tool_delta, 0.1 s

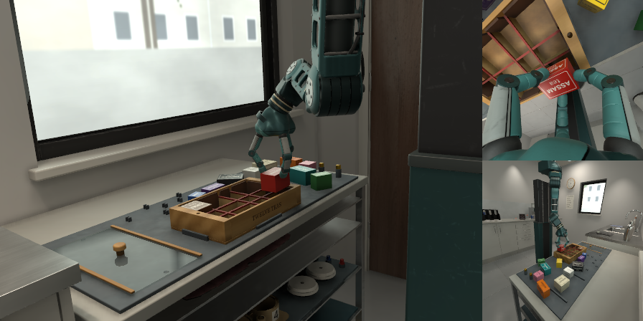R 76 270 1043, 0 100 0, 99 0 -17, 46, tips 0 -34 152, 25 14 151, -28 16 152. Base. Camera 381, -1 22 97, 100 6 0

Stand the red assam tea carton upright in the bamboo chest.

R501500500501499500485t499510497i499497499m510487495 B500500500
